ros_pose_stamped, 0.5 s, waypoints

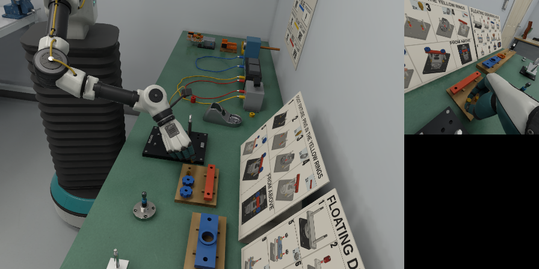R 416 -636 885, 44 4 -90, 20 -98 6, 2, tips 15 33 124, 16 57 125, 7 44 63, -10 42 56, -22 41 51. Base. Camera 272 -1353 1511, 19 79 -59, 98 -16 10
pose: {position: {x: 0.4161, y: -0.6357, z: 0.8851}, orientation: {x: 0.968, y: 0.104, z: 0.228, w: 0.005}}
gripper: {position: 0.0020}
thumb: {thumb_x: 0.0152, thumb_y: 0.0333, thumb_z: 0.1243}
index: {index_x: 0.0162, index_y: 0.0567, index_z: 0.1255}
middle: {middle_x: 0.0066, middle_y: 0.0440, middle_z: 0.0635}
ring: {ring_x: -0.0098, ring_y: 0.0421, ring_z: 0.0563}
little: {little_x: -0.0219, little_y: 0.0414, little_z: 0.0511}
base: {forward: 0.0000, left: 0.0000, turn_left: 0.000}

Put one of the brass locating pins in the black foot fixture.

pose: {position: {x: 0.4424, y: -0.5526, z: 0.9564}, orientation: {x: 0.961, y: 0.158, z: 0.225, w: -0.011}}
gripper: {position: 0.0000}
thumb: {thumb_x: 0.0169, thumb_y: 0.0481, thumb_z: 0.1197}
index: {index_x: 0.0185, index_y: 0.0426, index_z: 0.1202}
middle: {middle_x: 0.0066, middle_y: 0.0448, middle_z: 0.0629}
ring: {ring_x: -0.0098, ring_y: 0.0428, ring_z: 0.0556}
little: {little_x: -0.0218, little_y: 0.0421, little_z: 0.0505}
base: {forward: 0.0000, left: 0.0001, turn_left: 0.000}
